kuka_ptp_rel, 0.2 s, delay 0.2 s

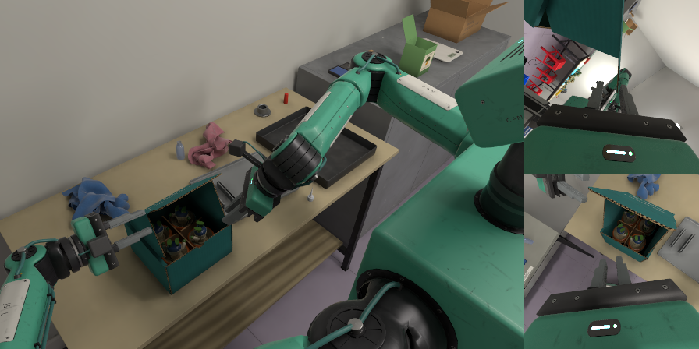R joints 90 12 -90 121 -124 76 71, 461 126 287, 44 39 -81, 67 -75 0, 18. L joints 73 66 -90 89 -5 70 20, 567 275 278, -7 -100 -7, 58 -10 81, 30. Torso joints 696. Base. Camera 31 467 906, 52 -52 -68, -68 -74 4

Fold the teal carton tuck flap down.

L: PTP_REL {A1 -0.68, A2 -0.38, A3 0.30, A4 -0.48, A5 1.81, A6 0.74, A7 0.41}
